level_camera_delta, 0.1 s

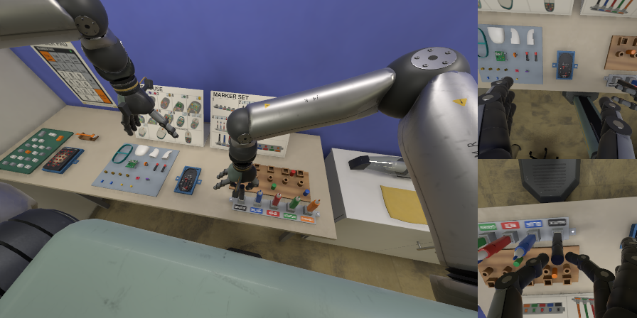R 12 548 267, 1 100 0, -99 1 16, 25, tips 0 -22 145, 23 96 135, 0 20 147, -23 95 135. L -286 377 388, 0 100 0, 98 0 -21, 126, tips 0 76 145, 23 -74 147, 0 -74 147, -23 -74 147. Base. Camera 705, 0 81 58, 100 0 0

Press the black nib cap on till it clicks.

R499487500500500500499t500501500i500507494m500500500r500507494 L500500500 B500500500
